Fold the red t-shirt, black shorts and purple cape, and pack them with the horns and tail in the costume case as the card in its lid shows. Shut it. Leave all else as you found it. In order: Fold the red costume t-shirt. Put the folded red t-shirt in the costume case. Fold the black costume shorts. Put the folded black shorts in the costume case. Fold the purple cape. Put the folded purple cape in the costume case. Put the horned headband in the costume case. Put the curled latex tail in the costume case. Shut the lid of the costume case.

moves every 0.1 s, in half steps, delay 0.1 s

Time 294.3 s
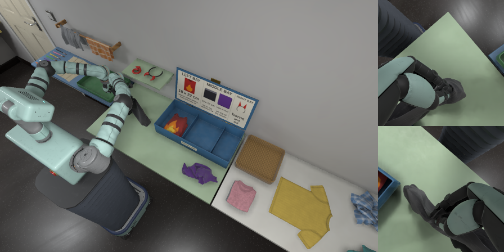C556 R409766484547574548457567439000t509541600i519545604m504551605e422697415 L369766509520574564534433566000t512461602i518455606m504456605e304696478

hold
hold
Li497523488
hold
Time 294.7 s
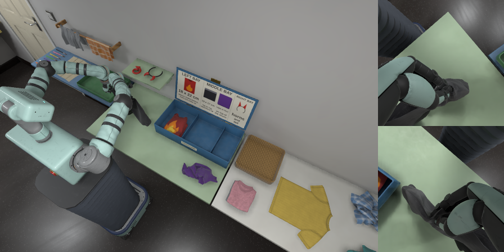C556 R409766484547574548457567439000t509541600i519545604m504551605e422697415 L369766509520574564534433566000t512461602i518455606m504456605e304696478

hold
hold
hold
hold
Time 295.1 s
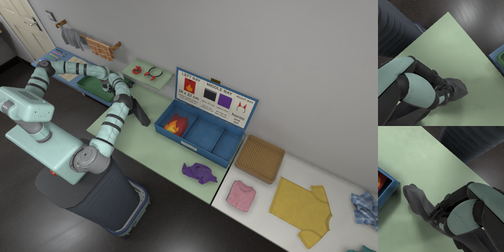C556 R409766484547574548457567439000t509541600i519545604m504551605e422697415 L369766509521574564534433566000t512461602i519455606m504456605e304696478

hold
R506498506504500496500e488500501 L506498506504500496500
R511500517508500495500 L511500517510500495500
R514502525511500493500 L512502525515500493500
